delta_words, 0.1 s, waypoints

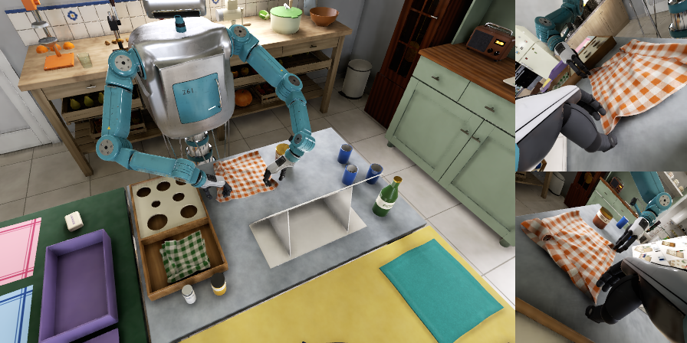R -151 891 705, 0 100 1, 95 0 32, 41, tips 15 19 124, 21 75 126, 4 76 125. L 88 894 792, -1 100 0, 91 1 41, 42, tips 15 -18 124, 21 -76 126, 4 -75 125. Base. Camera 928, 1 73 69, 100 -2 0

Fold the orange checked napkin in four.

R left 1 down 18 tipaway 0 open 1t500499500i500500500m500500500 L right 1 down 16 near 1 ccw 1t500500500i500500500m500500500 B500501500
